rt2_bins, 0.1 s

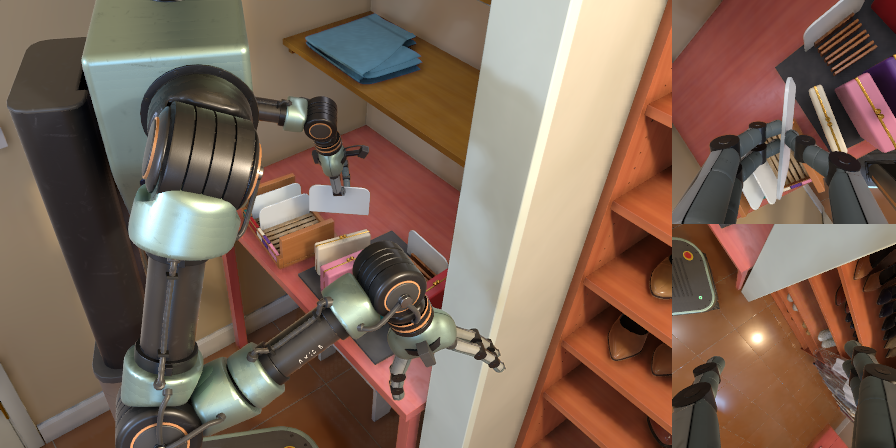R 362 -265 398, 41 0 -91, 91 -5 40, 126, tips 0 -75 146, 12 74 147, -12 74 147. L 333 413 210, 23 19 -96, -21 -95 -24, 0, tips 0 8 145, 12 -8 146, -12 -8 146. Base. Camera 112 -795 1185, 13 74 -66, 99 -17 0

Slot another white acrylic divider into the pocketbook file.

0 128 128 128 128 128 128 0 128 128 128 128 128 128 128 128 128 117 137 124 128 129 142 254 128 128 128 128 128 128 128 128 128 128 128 128
